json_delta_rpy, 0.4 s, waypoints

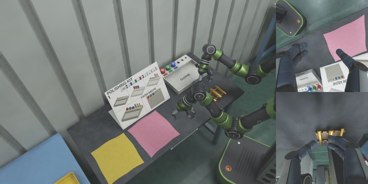R 526 -45 976, -32 12 -94, -35 -94 0, 30, tips 0 -24 145, 12 23 147, -12 23 147. L 524 341 1062, 0 0 -100, 77 64 0, 76, tips 0 47 146, 12 -46 147, -12 -46 147. Base. Camera 249 1096 2321, 38 -49 -78, -85 -53 -8

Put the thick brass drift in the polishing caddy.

{"right": {"position": {"x": -60.3, "y": -10.7, "z": -5.8}, "rotation": {"roll": 0.0, "pitch": 0.0, "yaw": -0.3}, "thumb": {"thumb_x": 0.0, "thumb_y": 0.2, "thumb_z": 0.5}, "index": {"index_x": 0.0, "index_y": -0.1, "index_z": 0.1}, "middle": {"middle_x": 0.0, "middle_y": -0.1, "middle_z": 0.1}}, "left": {"position": {"x": 0.8, "y": 0.9, "z": -0.6}, "rotation": {"roll": -0.1, "pitch": 0.1, "yaw": 0.0}, "thumb": {"thumb_x": 0.0, "thumb_y": 0.3, "thumb_z": 0.0}, "index": {"index_x": 0.0, "index_y": -0.1, "index_z": 0.2}, "middle": {"middle_x": 0.0, "middle_y": -0.1, "middle_z": 0.2}}, "base": {"forward": 0.1, "left": 0.1, "turn_left": 0.0}}
